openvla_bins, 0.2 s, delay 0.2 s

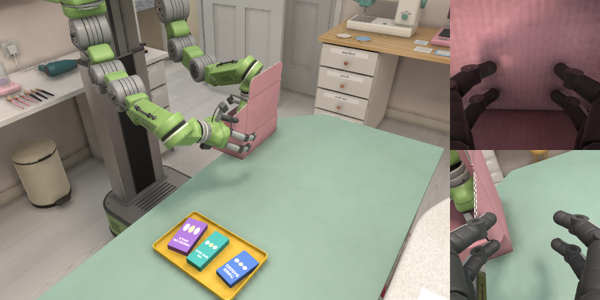R 47 -50 1050, 68 -2 73, 61 56 -56, 64, tips 19 -39 146, 18 40 147, -18 40 146, -18 -40 146. L 88 -54 1308, 3 82 57, 60 -47 65, 64, tips 18 40 146, 18 -40 146, -18 -40 146, -18 40 146. Base. Camera 1517, -3 -82 -57

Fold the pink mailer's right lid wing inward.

126 123 132 130 126 123 132 128 127 128 128 128 128 128 128 128 128 128 128 128 128 128 128 128 128 130 128 128 128 128 128 129 128 127 129 128 128 128 128 128 128
